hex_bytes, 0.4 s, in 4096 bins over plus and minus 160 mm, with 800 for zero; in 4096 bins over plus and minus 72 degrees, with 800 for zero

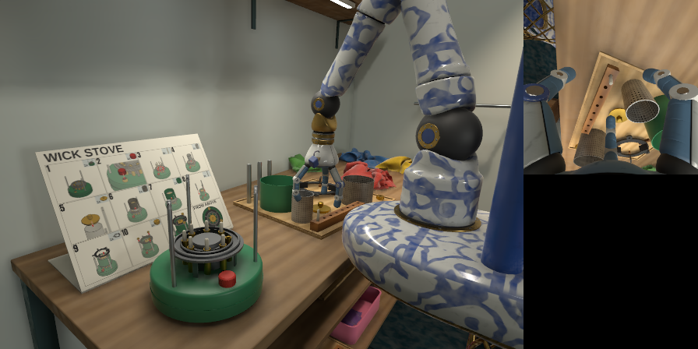R 163 284 858, -1 100 0, -60 -1 80, 106, tips 0 -63 147, 51 29 147, -53 31 147. Base. Camera 394, 0 25 97, 100 -1 0

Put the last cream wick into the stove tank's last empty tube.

8008017D080080080073380087F8007687A780088E7A67FF800800800
